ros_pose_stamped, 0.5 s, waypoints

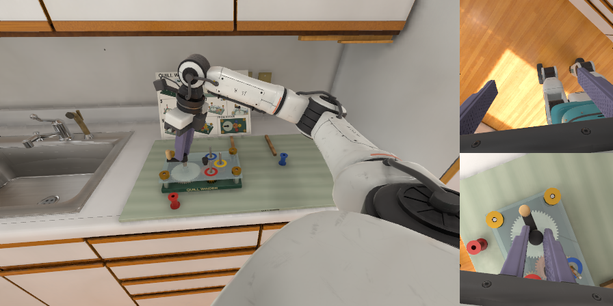R 541 -352 113, 29 7 -95, 23 -97 0, 22. L 319 192 244, 0 0 -100, 0 -100 0, 128. Base. Head -51 35. Camera 125 -69 450, 51 -64 -57, -78 -62 0
right_pose: {position: {x: 0.5412, y: -0.3522, z: 0.1130}, orientation: {x: -0.982, y: -0.116, z: -0.150, w: 0.019}}
right_gripper: {position: 0.0224}
left_pose: {position: {x: 0.3191, y: 0.1919, z: 0.2438}, orientation: {x: 1.000, y: 0.000, z: 0.000, w: 0.001}}
left_gripper: {position: 0.1280}
base: {forward: 0.0000, left: 0.0000, turn_left: 0.000}
head: {pan: -0.897, tilt: 0.610}

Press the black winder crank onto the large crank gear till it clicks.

right_pose: {position: {x: 0.5414, y: -0.3522, z: 0.0931}, orientation: {x: -0.982, y: -0.116, z: -0.150, w: 0.019}}
right_gripper: {position: 0.0005}
left_pose: {position: {x: 0.3191, y: 0.1920, z: 0.2438}, orientation: {x: 1.000, y: 0.000, z: 0.000, w: 0.001}}
